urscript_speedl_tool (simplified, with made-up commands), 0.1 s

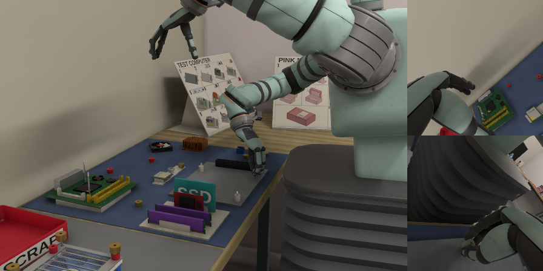R 136 417 1123, 1 100 -1, 38 -1 -92, 6, tips 13 30 105, 20 49 105, 5 49 105. L -69 106 1079, 0 100 0, 96 0 -29, 81, tips 13 10 103, 18 -89 104, 3 -90 105. Base. Camera 449, 0 27 96, 100 0 0

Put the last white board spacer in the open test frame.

right: speedl(in_tool([0.000, 0.000, 0.020, 0.00, 0.00, 0.00]), a=5)
right: rq_move(255)
right: set_thumb([0.000, 0.000, 0.000])
right: set_index([0.000, 0.000, 0.000])
right: set_middle([0.000, 0.000, 0.000])
left: speedl(in_tool([0.000, 0.000, 0.000, 0.00, 0.00, 0.00]), a=5)
left: rq_move(0)
left: set_thumb([0.000, 0.000, 0.000])
left: set_index([0.000, 0.000, 0.000])
left: set_middle([0.000, 0.000, 0.000])
set_base([0.000, 0.000, 0.00])
